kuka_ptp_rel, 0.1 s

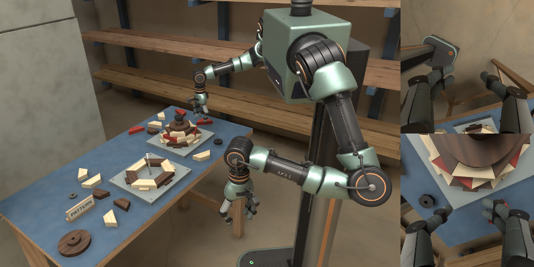R joints -14 54 93 54 -78 65, 360 -508 111, 0 0 -100, 46 -89 0, 55, tips 0 -36 146, 12 35 146, -12 35 146. L joints -23 36 133 33 -103 -132, 291 312 181, 0 0 -100, 91 41 0, 48, tips 0 33 146, 12 -32 147, -12 -32 147. Torso joints 931. Base. Camera 407 1003 883, -2 -87 -50, -100 5 -6

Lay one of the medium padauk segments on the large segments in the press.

R: PTP_REL {A1 0.48, A2 0.52, A3 -5.10, A4 1.60, A5 2.57, A6 0.63}
R: GRIP(55.2)
L: GRIP(48.4)
